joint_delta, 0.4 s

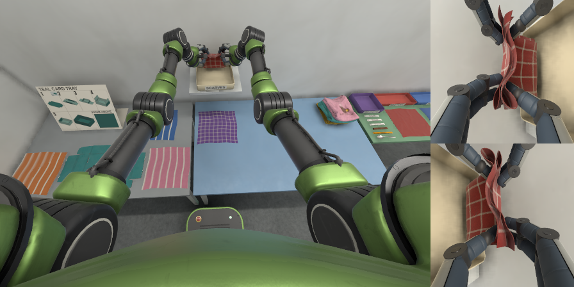R joints -3 62 41 22 -82 -21, 920 -76 1177, 78 50 -37, 44 -1 90, 1, tips 0 -8 144, 12 9 146, -12 9 146. L joints -7 64 37 21 -79 -19, 918 14 1177, 76 -53 -37, -44 0 -90, 0, tips 0 9 144, 12 -8 146, -12 -9 145. Torso joints 685. Base. Camera 103 -3 1672, 47 -2 -88, -4 -100 0

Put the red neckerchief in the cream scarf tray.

R500494496502488506499t500504498i500496499m500495498 L500497491501488505500t500486493i500512495m500510496 B500500500
